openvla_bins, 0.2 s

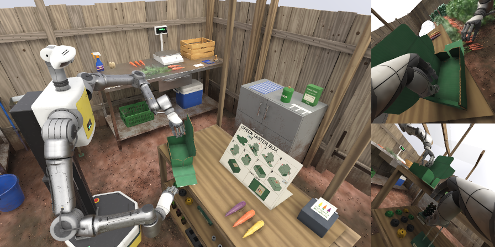R -83 409 1141, 27 26 93, 30 -94 17, 57, tips 13 14 134, 25 87 135, 6 88 135, -11 88 131. L -61 75 1359, 6 86 51, -70 -33 63, 16, tips 16 -36 134, 25 -67 135, 6 -69 135, -11 -68 132. Base. Camera 1822, 0 -82 -57

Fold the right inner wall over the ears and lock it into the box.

128 128 128 128 128 128 141 128 128 128 128 128 128 128 128 128 128 128 128 129 137 123 126 109 112 32 127 134 130 128 126 129 128 128 128 128 129 128 128 128 128
